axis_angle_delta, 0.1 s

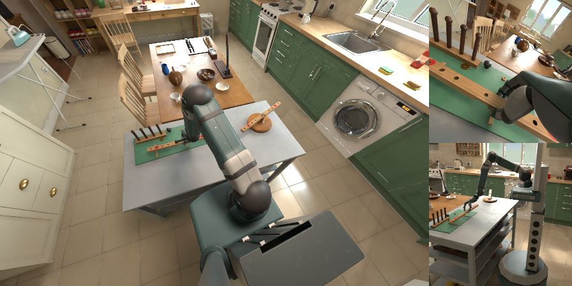R 602 132 72, 4 26 -97, 99 -14 0, 24, tips 15 27 124, 21 66 126, 4 67 125. Base. Head -22 57. Camera 5 147 907, 50 -21 -84, -38 -93 0

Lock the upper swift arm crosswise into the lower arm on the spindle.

position: -0.2 -5.4 1.3; rotation: 0.08 -0.03 -1.00 6.1; gripper: 0.9; thumb: 0.3 2.6 -0.9; index: -0.1 -1.9 -0.6; middle: 0.0 -0.9 -0.3
base: 0.0 0.0 0.0
head: 0.1 0.0
